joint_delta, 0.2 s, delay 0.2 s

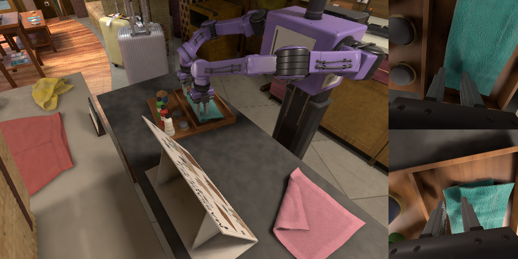R joints 57 63 116 111 -68 -112 -1, 465 -274 55, 0 0 -100, -99 12 0, 30. L joints 101 -6 63 70 88 81 -50, 488 -98 55, 0 0 -100, -99 12 0, 30. Torso joints 738. Base. Camera 880 584 673, -33 -65 -68, -88 48 -2

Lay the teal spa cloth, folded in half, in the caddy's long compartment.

R523483497471517482497503 L501488502458509521463503
